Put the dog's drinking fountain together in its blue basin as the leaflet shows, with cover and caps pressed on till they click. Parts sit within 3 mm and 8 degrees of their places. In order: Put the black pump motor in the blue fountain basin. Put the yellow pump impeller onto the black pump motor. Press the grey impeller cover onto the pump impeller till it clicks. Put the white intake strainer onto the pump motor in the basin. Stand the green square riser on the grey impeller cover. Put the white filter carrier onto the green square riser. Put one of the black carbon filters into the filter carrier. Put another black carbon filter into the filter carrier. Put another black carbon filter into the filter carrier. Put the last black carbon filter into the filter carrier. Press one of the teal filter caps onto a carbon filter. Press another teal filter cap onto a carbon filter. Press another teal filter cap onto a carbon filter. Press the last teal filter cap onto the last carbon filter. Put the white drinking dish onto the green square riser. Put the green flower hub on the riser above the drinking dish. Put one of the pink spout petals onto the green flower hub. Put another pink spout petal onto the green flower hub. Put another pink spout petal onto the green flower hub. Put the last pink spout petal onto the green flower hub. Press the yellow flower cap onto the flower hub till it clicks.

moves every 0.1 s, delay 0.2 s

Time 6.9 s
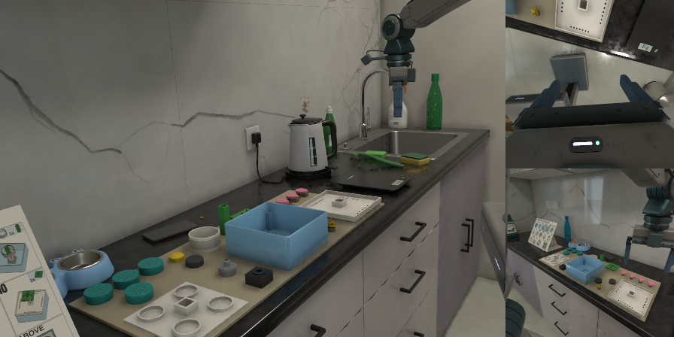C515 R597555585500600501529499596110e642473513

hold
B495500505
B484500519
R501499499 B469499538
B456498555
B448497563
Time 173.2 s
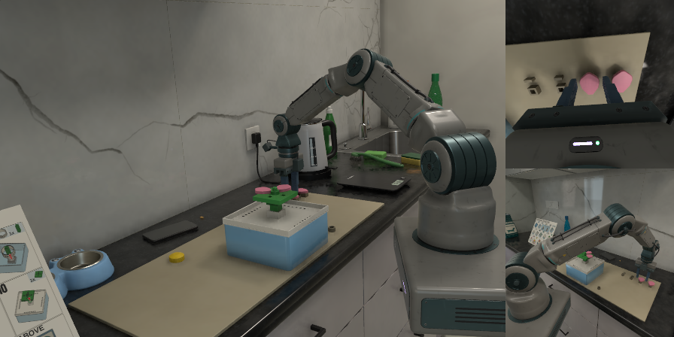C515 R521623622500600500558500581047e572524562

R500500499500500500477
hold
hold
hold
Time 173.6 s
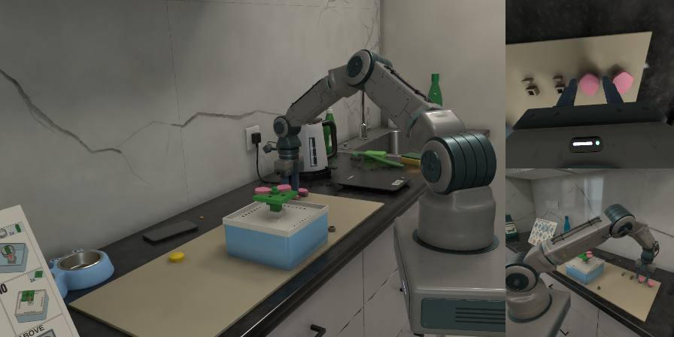C515 R521624622500600500558500581042e572524562

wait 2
R500487500
R499474498500499500500
R498463489500495500500
R496460477500490500500
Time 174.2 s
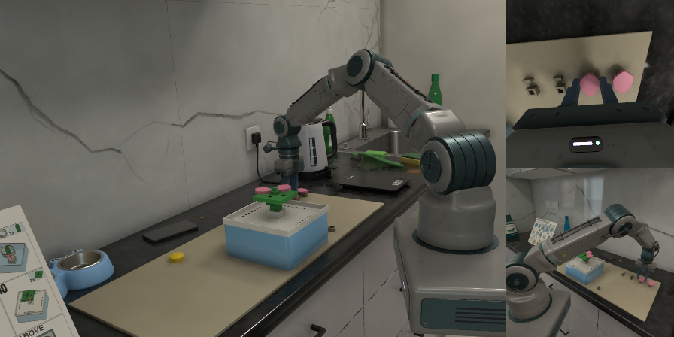C515 R521622622500600500558500581036e572523562

R493466463500484500500
R492475453500480500500e510468479
R491480449500478499500e510471479
R491481448500477499500e507472478
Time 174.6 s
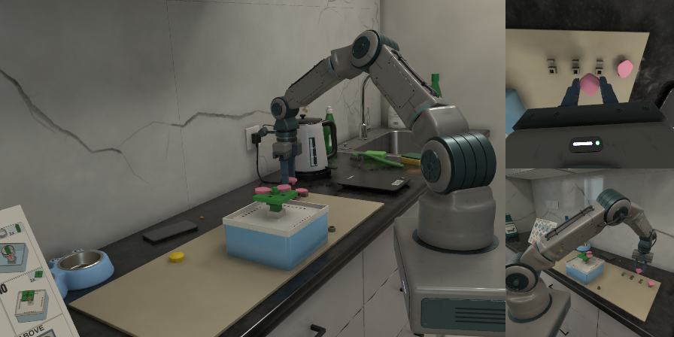C515 R518606610500600501543500590036e575507552

R490481447499476500500
R490481448499477500500
R491481448500477500500
R491481448500477500500
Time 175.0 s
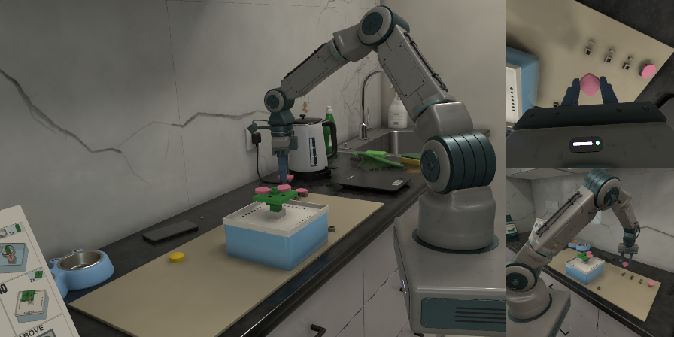C515 R514599591500600501514499599036e577498545

R491481448499477499500
R490481448499477499500
R490481448500477500500e504486478
R490481448500477500500
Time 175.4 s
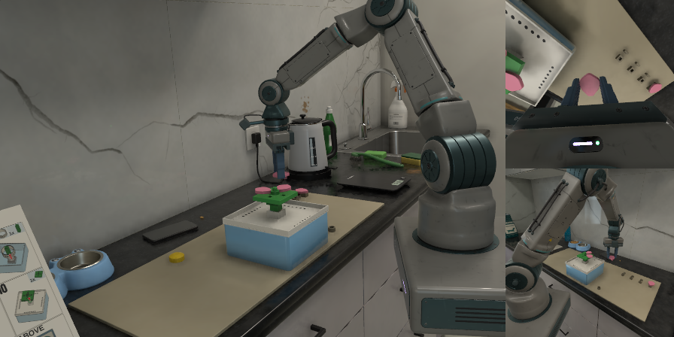C515 R510590569500600501480499598036e579489534

R491481449500477500500
R490481449499477500500
R490482448499477499500
R491485449500478499500
